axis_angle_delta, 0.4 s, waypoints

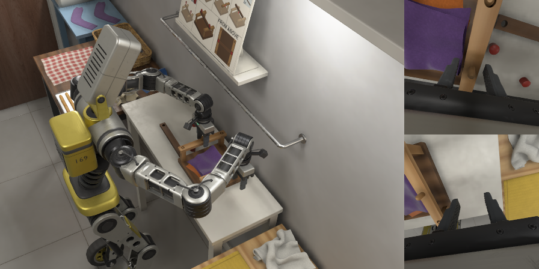R 428 -357 162, 0 0 -100, -2 -100 0, 46. L 449 -49 99, 0 0 -100, 1 100 0, 46. Base. Camera -246 -1232 1485, 36 61 -70, 87 -49 1

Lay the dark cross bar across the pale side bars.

right position: 0.0 0.0 0.0
left position: 0.0 0.0 1.1
base: 0.0 0.0 0.0
